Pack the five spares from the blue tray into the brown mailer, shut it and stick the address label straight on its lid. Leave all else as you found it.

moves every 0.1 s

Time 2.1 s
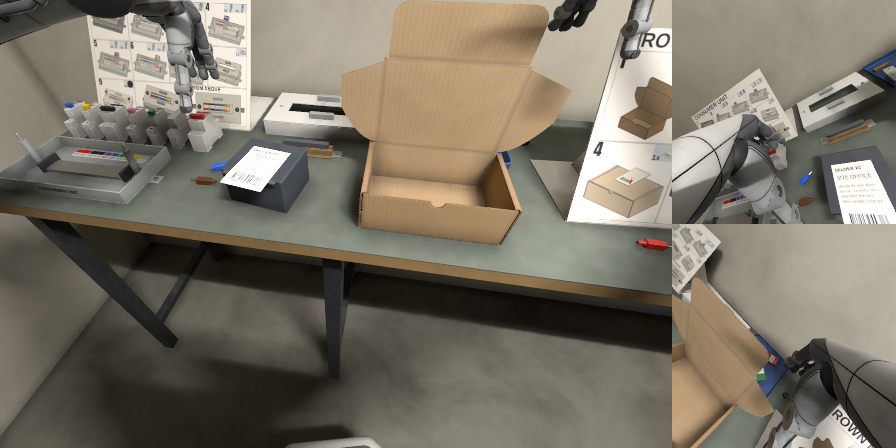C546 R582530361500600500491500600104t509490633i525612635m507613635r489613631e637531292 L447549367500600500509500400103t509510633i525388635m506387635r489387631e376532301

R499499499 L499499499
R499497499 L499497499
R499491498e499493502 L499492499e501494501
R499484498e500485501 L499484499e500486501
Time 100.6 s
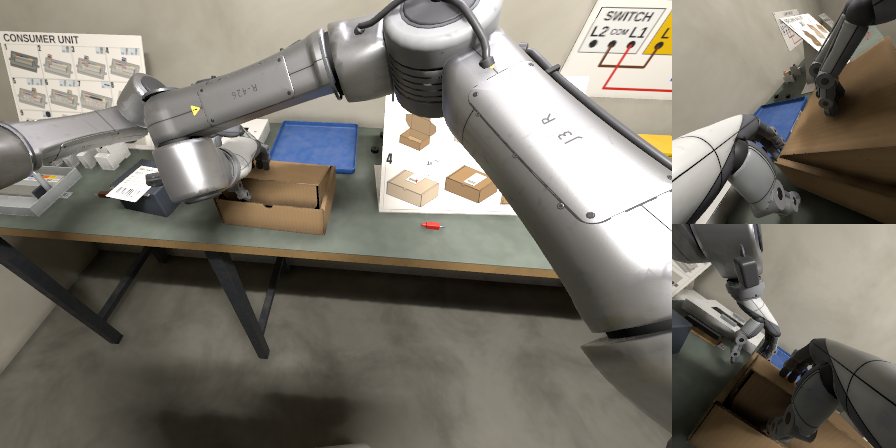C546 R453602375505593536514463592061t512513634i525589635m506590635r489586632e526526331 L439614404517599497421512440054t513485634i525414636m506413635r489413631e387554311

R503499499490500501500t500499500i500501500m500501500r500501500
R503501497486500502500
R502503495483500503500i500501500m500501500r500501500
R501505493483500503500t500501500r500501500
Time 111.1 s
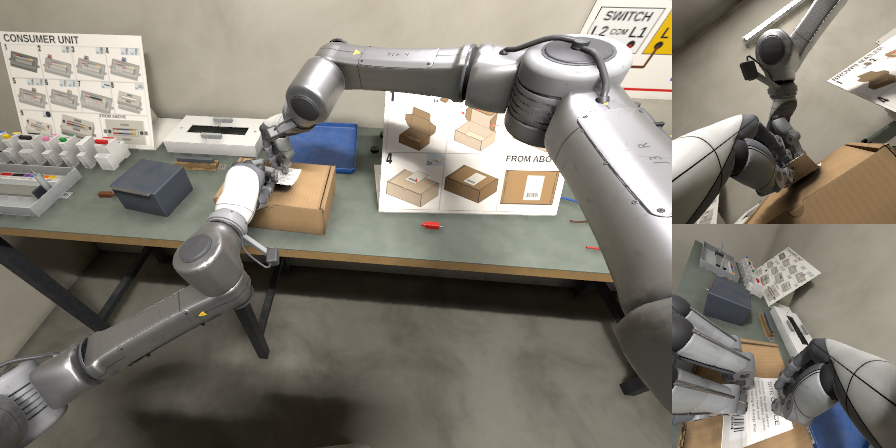C546 R467604391497600505433494574012t516537634i524565636m507565635r489565631e566540339 L465601371513557581491582444000t518455634i525443635m506442635r488446631e386622272

R499510499 Lt496492497
R501508499 Lt496492497i499505499
Lt496492497
Lt496492497
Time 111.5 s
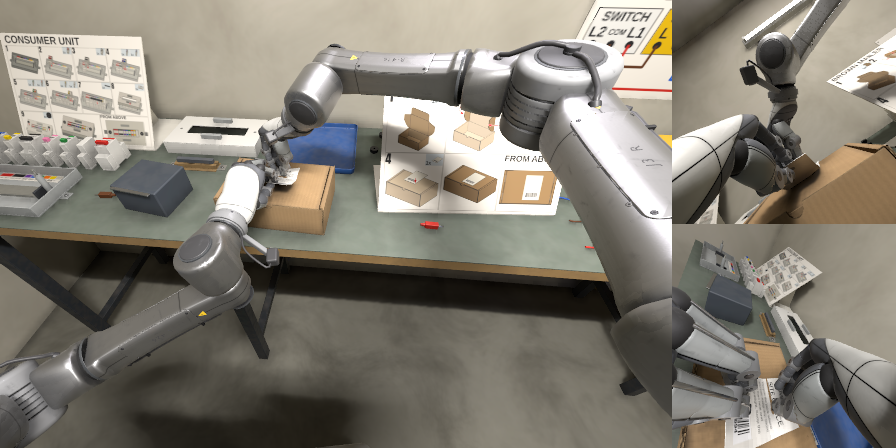C546 R467605391496600505433494574011t516537634i524565636m507565635r489565631e565541339 L464601372513557581491582444000t518456634i525443636m506442635r488446631e386622272

Lt496492497
Rt500499501 Lt497494498i499504499m500502499
Lt499498499i500501499m500501499
Lt500501500i500499500m500499500
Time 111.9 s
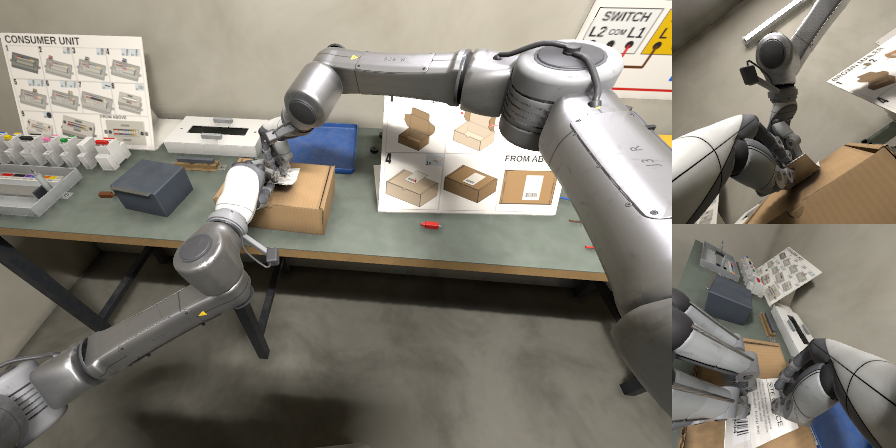C546 R467605391496600505433494574011t516537634i524565636m507565635r489565631e565541340 L464601372513557581491582444000t517456634i525443636m506442635r488446631e386622272

Rt500498500 Lr500499500
Lt500501500i500499500m500498500r500498500
Lt500501500i500498500m500498500
Lt499503500i500496500m500496500r500496500
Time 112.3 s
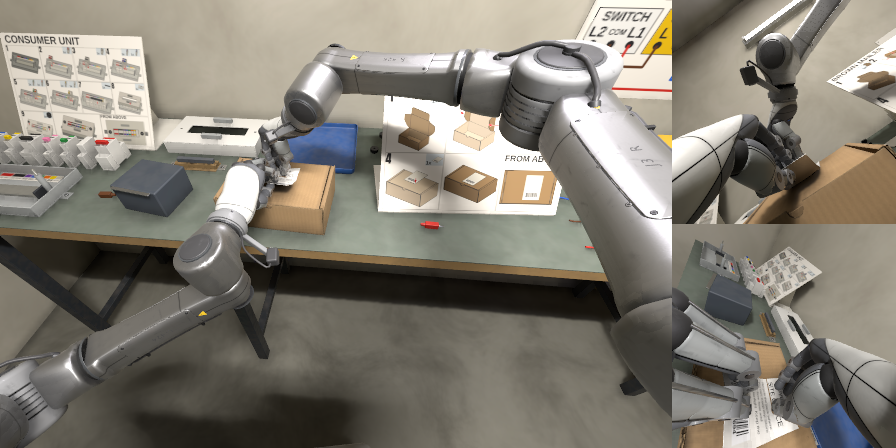C546 R466605391496600505433494574012t516537634i524565636m507565635r489565631e565541339 L464601372513557581491582444000t517457634i526442636m506441635r488445631e386622272

Lt499508500i500492500m500494500r500491500
Rt500498501 Lt498509500r500490501
Lt499509500
L499499499t499506500m500499501
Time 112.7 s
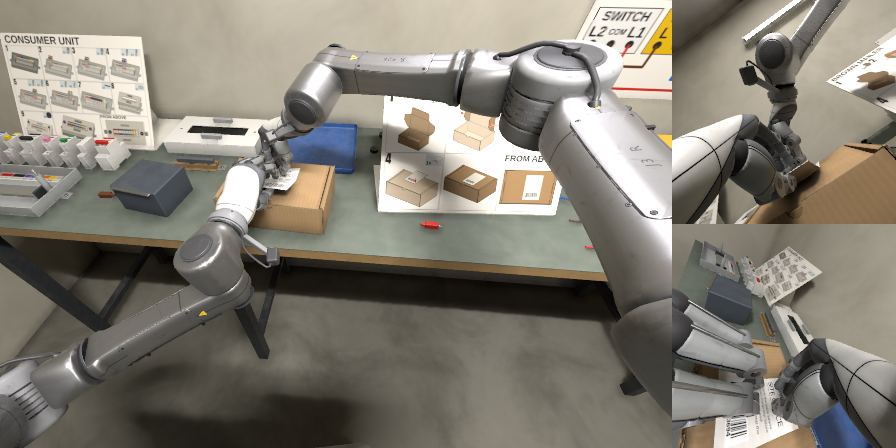C546 R466605391496600505433494574012t516537634i524565636m507565635r489565631e565541339 L465601372513557581491582444015t516466634i525434636m506435635r488435631e386622272

L499499497i499500500
Rt500498502 L499499495
L499499494
L499498493t500499500
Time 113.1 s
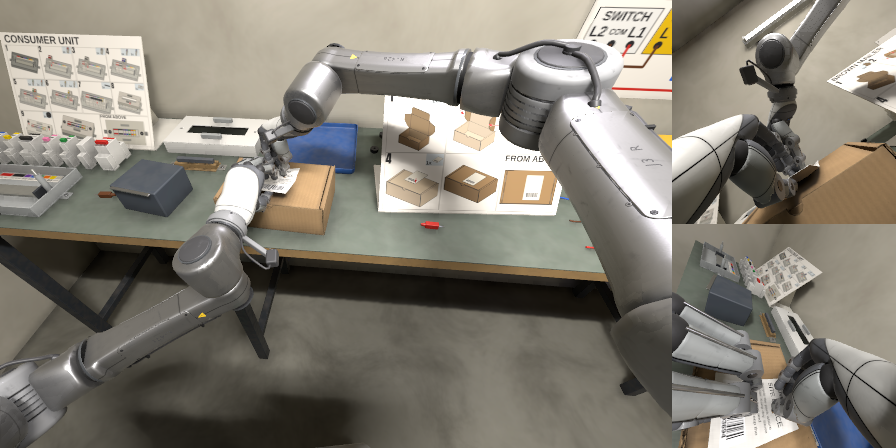C546 R466605391496600505433494574012t516537635i524565636m507565635r489565631e565541339 L464601371513557581491582444018t515469634i525434636m506435636r488434632e386622271

L500498493
L500497493t500498500
L500497493
Rt500498500 Lt500498500
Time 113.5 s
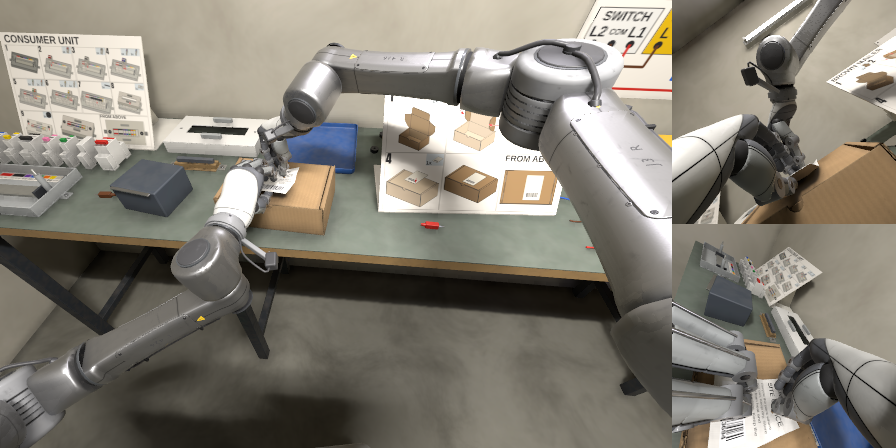C546 R466604391496600505433494574012t516537635i524565636m507565635r489565631e565541339 L464601370513557581492582444016t516467634i525434636m506435636r488434632e386622270

L500497494
L499498493499500501500
L499498493e495496500
Rt500498500 L500497493e496496500
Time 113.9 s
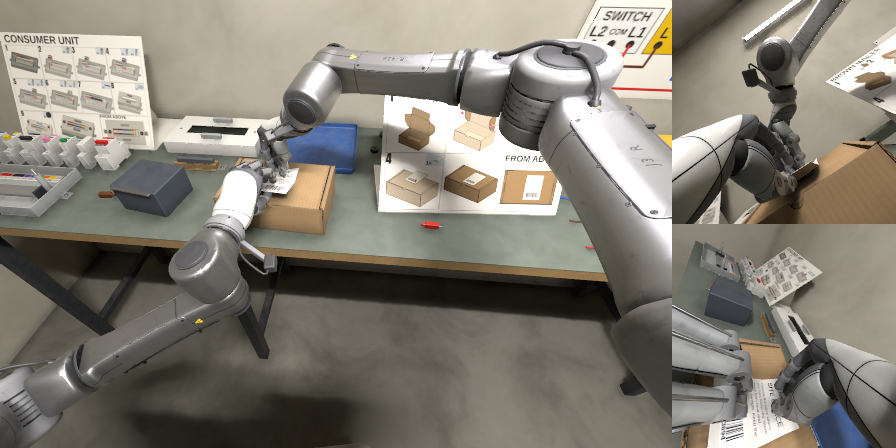C546 R466605391496600505433494574012t516536635i524565636m507565635r489565631e565541339 L464601369512558581491582443014t516465635i525434636m506435636r488434632e385622270

L500497493e497498499
L499499496500500500500t500499500
L500500498
L500500497
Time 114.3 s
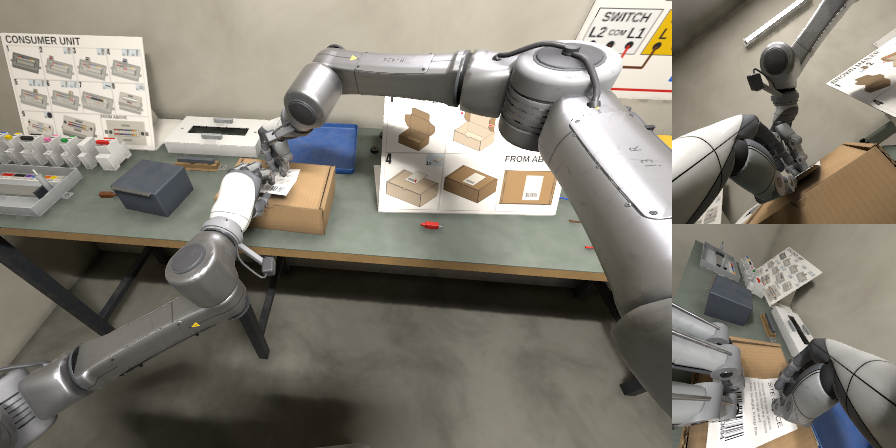C546 R466605391496600505433494574012t516537634i524565636m507565635r489565631e565542340 L464601367513557581491582443014t516465635i525434636m506435636r488434632e384622269

L500500496
L500500496
hold
hold
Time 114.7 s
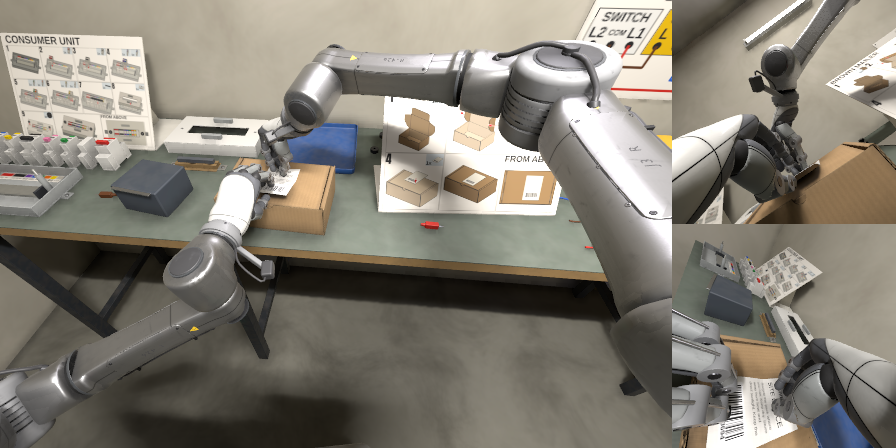C546 R466605391496600505433494574012t516536634i524565636m507565635r489565631e565542340 L464601365513557581491582443014t516465635i525434636m506435636r488434632e384622268

hold
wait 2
Rt499498501 L500500501
hold
hold
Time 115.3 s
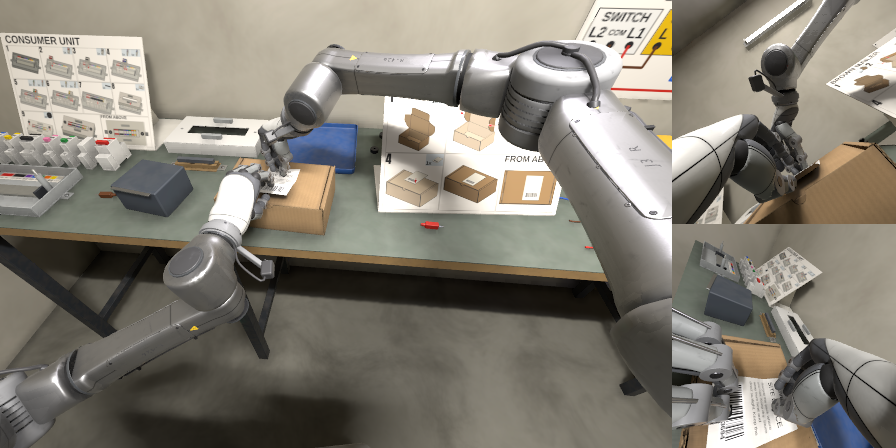C546 R466605391496600505433494574012t516537634i524565636m507565635r489565631e565542340 L463601366513557581491582443014t516465635i525434636m506435636r488434632e384622268

hold
R502500501t499497502 L498495491t500503500i500497500m500497500r500497500
R502494500 L493490483t499506500i500494500m500493500r500493500
R500492494 L482486481t499507500i500492500m500492500r500492500e480489488
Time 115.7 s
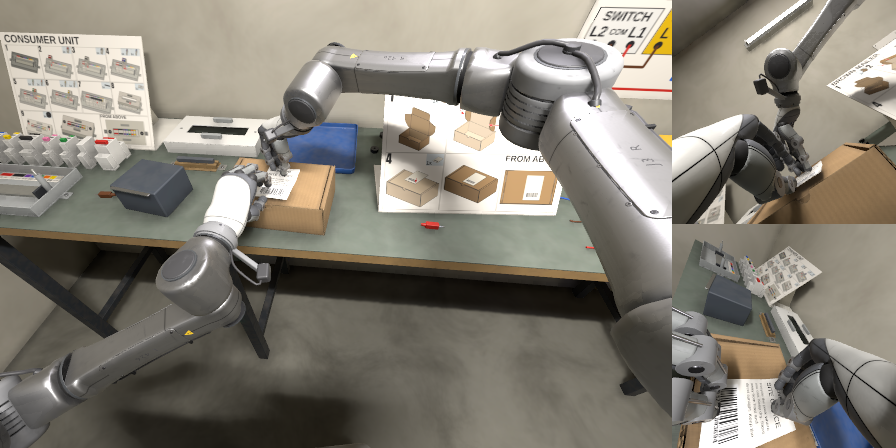C546 R467604391497600505433494574014t516535636i524565636m507565635r489565631e565541339 L462599362513557581491582443019t516467635i525432636m506432636r488432632e382622266

R497493486t500500499 L472485483e471482483
R496496480t500502499 L465485485e468478477
R497500478500501500500 L463486488e469477475
R498504483t500502499 L468488492t500501500e474479477
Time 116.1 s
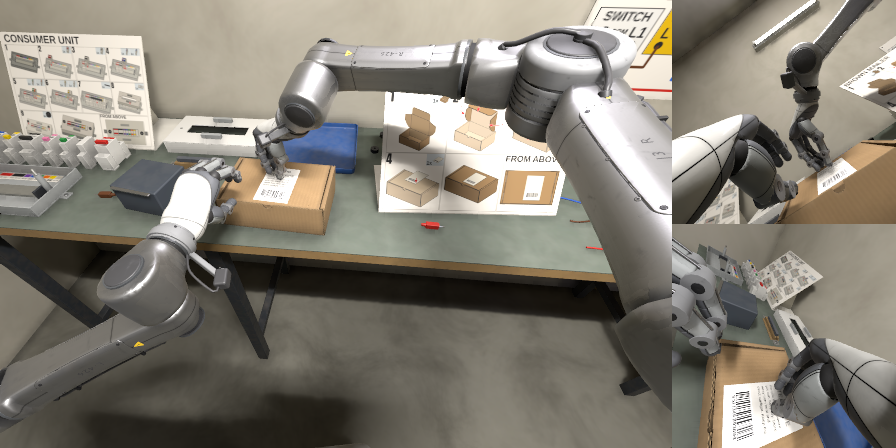C546 R465603384496600506433493574013t516535635i524565636m507565635r489565631e566538339 L448593356513558581491582443029t515472634i525426636m506426636r488426632e369613257

R500507490 L477491494e481484483
R501507495 L488494497
R501506498
R501504499
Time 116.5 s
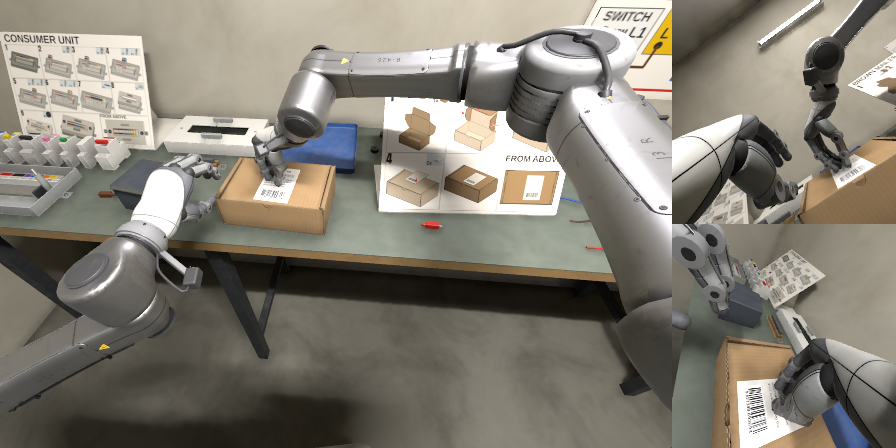C546 R465605382496600505434493575011t516537634i524565636m507565635r489565631e566538339 L442591355513558581491582443030t515472634i525426636m506426636r488426632e364608252

hold
R500500499t500498501
R500496498
R499493493
